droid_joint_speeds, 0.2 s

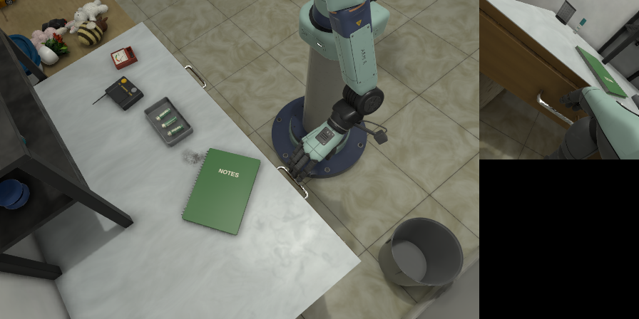R joints -35 53 22 120 -120 57 158, 382 310 80, 21 0 -98, 98 0 21, 96, tips 15 -12 123, 21 106 124, 4 106 125, -13 107 122, -28 104 102. Camera 697 554 940, -17 -42 -89, -80 59 -12

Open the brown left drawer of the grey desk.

[0.02, 0.12, -0.04, -0.09, -0.10, 0.00, 0.03, 0.00, 0.000, 0.000, 0.000, 0.000, 0.000, 0.000, 0.000, 0.000, 0.000, 0.000, 0.000, 0.000, 0.000, 0.000, 0.000]
